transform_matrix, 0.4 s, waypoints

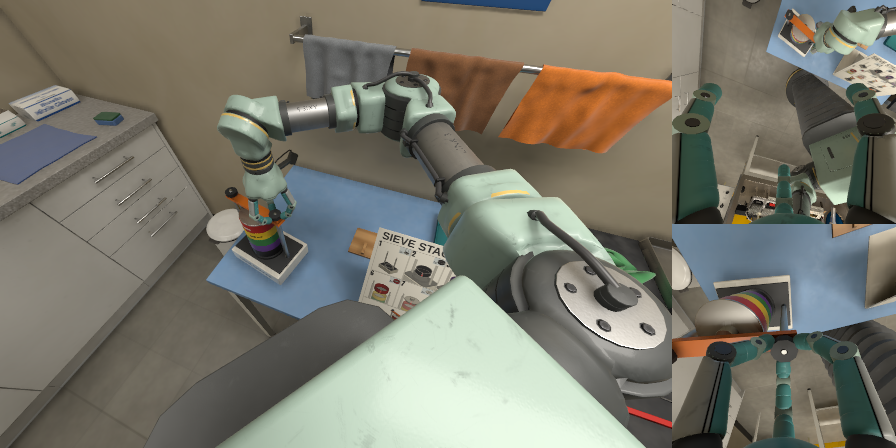R 502 -117 1068, 0 0 -100, -99 15 0, 25, tips 0 -21 146, 19 10 146, -18 9 146. L 479 70 1532, 0 0 -100, 0 -100 0, 142, tips 0 82 147, 71 -41 147, -71 -41 147. Base. Head -32 52. Camera 92 -40 1531, 52 -33 -79, -53 -85 0
right matrix: -0.154 -0.988 -0.004 0.502 -0.988 0.154 -0.001 -0.117 0.001 0.004 -1.000 1.068; gripper: 0.025; thumb: 0.000 -0.021 0.146; index: 0.019 0.010 0.146; middle: -0.018 0.009 0.146
left matrix: 1.000 0.000 0.000 0.479 0.000 -1.000 0.000 0.070 0.000 0.000 -1.000 1.532; gripper: 0.142; thumb: 0.000 0.082 0.147; index: 0.071 -0.041 0.147; middle: -0.071 -0.041 0.147
base: 0.000 0.000 0.000
head: -0.558 0.908

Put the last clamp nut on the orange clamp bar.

right matrix: -0.750 -0.662 -0.001 0.502 -0.662 0.750 -0.001 -0.118 0.002 0.000 -1.000 1.069; gripper: 0.010; thumb: 0.000 -0.014 0.143; index: 0.009 0.005 0.142; middle: -0.008 0.005 0.141
left matrix: 1.000 0.000 0.001 0.478 0.000 -1.000 -0.001 0.069 0.001 0.001 -1.000 1.532
